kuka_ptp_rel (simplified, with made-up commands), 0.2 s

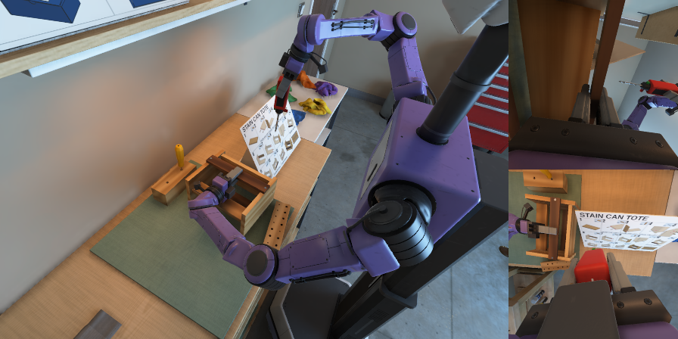R joints 144 49 57 112 -38 -92 69, 484 -184 434, 26 6 -96, 22 -98 0, 46. L joints 44 24 118 57 125 81 -41, 538 2 156, -11 -99 -1, 0 -1 100, 16. Torso joints 846. Base. Camera 218 633 874, 27 -66 -70, -89 -45 9

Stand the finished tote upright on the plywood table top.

R: PTP_REL {A1 0.39, A2 4.12, A3 -2.06, A4 -3.19, A5 -0.48, A6 -3.49, A7 -1.88}
R: GRIP(36.2)
L: PTP_REL {A1 0.01, A2 0.09, A3 0.03, A4 0.16, A5 0.02, A6 -0.05, A7 0.11}
L: GRIP(0.0)
